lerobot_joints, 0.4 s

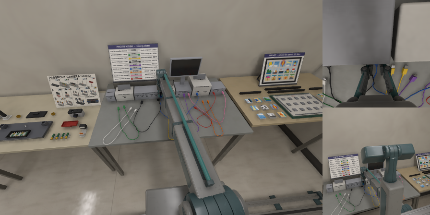R joints -6 88 169 200 0 -86 6, 884 85 905, 4 0 -100, 0 -100 0, 16. Torso joints 669. Base. Camera 34 162 1659, 68 -7 -73, -10 -100 0
{"j1.pos": -5.8, "j2.pos": 88.1, "j3.pos": 169.2, "j4.pos": 200.3, "j5.pos": 0.0, "j6.pos": -85.8, "j7.pos": 5.9, "grip.pos": 17, "t1.pos": 669.1, "forward.pos": 0.0, "left.pos": 0.0, "turn_left.pos": 0.0}

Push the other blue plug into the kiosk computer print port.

{"j1.pos": -5.8, "j2.pos": 88.1, "j3.pos": 169.2, "j4.pos": 200.3, "j5.pos": 0.0, "j6.pos": -85.8, "j7.pos": 5.9, "grip.pos": 27, "t1.pos": 669.1, "forward.pos": 0.0, "left.pos": -0.2, "turn_left.pos": 0.0}
